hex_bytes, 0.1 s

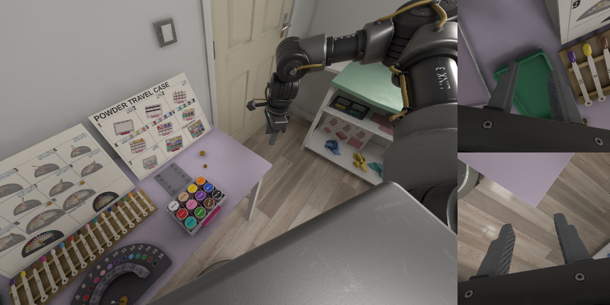R 156 488 463, 0 100 0, -8 0 100, 46. L -709 562 12, 0 100 0, 99 0 15, 34. Base. Camera 670, 0 78 62, 100 0 0

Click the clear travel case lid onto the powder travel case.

80080080080080080094A7846B58458047F3725B58800800800
